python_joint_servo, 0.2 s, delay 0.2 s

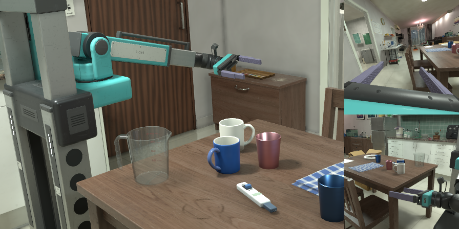R joints -3 74 147 -87 -84 -57, 727 -231 134, 14 -99 -7, -95 -11 -29, 128. Torso joints 565. Camera -869 -1676 610, 59 75 -30, 77 -63 -8
arm.servo_j([-0.053, 1.295, 0.147, -1.527, -1.470, -1.003])
arm.gripper.move(0.128)
torso.move(0.565)

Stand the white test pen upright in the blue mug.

arm.servo_j([-0.036, 1.299, 0.135, -1.509, -1.458, -1.014])
arm.gripper.move(0.088)
